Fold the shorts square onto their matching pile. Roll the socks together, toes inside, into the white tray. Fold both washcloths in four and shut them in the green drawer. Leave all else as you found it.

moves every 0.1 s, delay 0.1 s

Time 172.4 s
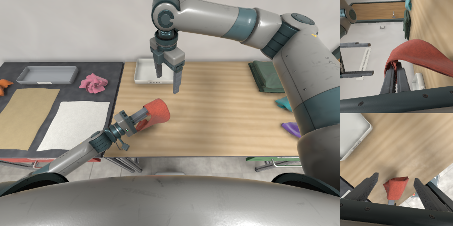C560 R501608350500600499562499422101e584553342 L486632338578500563513598485005e371624238 E500560

L501499499465500472500
L501499499463500470500
L501499499463500470500
L501499499463500470500
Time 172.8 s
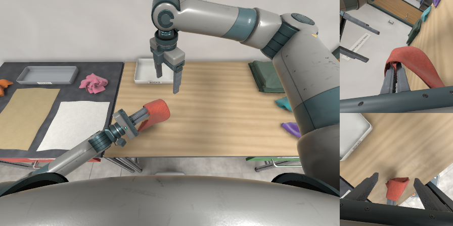C560 R501608350500600499562499422101e584553342 L486632338578500563542574447005e371624239 E500560

L501499499463500470500
L501499499463500470500
L501499498464500470500
L501499498464500470500
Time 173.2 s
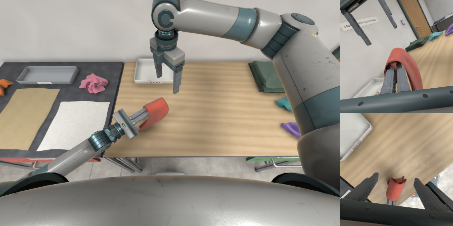C560 R501608350500600499562499422101e584553342 L486632338578500563561526425005e371624239 E500560

L501499499463500470500
L501499499463500470500
L501499499463500471500
L501499499465500471500
